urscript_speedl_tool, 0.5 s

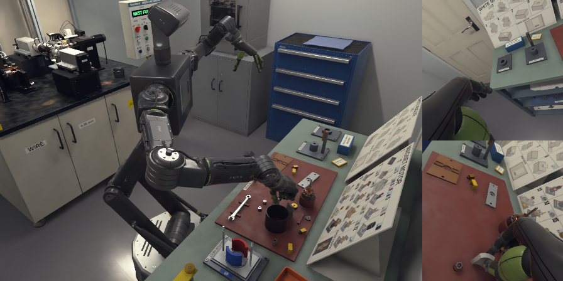R 223 725 765, -5 100 8, 87 0 49, 0, tips 15 39 125, 16 56 125, 6 44 72, -10 40 64, -21 40 57. L 167 469 1376, 0 100 0, -99 0 15, 96, tips 15 12 123, 21 -106 124, 4 -106 125, -13 -107 122, -28 -104 102. Base. Camera 775, -1 53 85, 100 1 0

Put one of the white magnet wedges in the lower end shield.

speedl(in_tool([0.002, 0.001, -0.028, 0.00, 0.00, 0.00]), a=5) # right
rq_move(255) # right
set_thumb([0.000, 0.000, -0.001]) # right
set_index([0.000, 0.000, 0.000]) # right
set_middle([0.000, 0.000, -0.009]) # right
set_ring([0.000, 0.000, -0.008]) # right
set_little([-0.001, 0.000, -0.003]) # right
speedl(in_tool([0.000, 0.000, 0.000, 0.00, 0.00, 0.00]), a=5) # left
rq_move(0) # left
set_thumb([0.000, 0.000, 0.000]) # left
set_index([0.000, 0.000, 0.000]) # left
set_middle([0.000, 0.000, 0.000]) # left
set_ring([0.000, 0.000, 0.000]) # left
set_little([0.000, 0.000, 0.000]) # left
set_base([0.000, 0.000, 0.000])
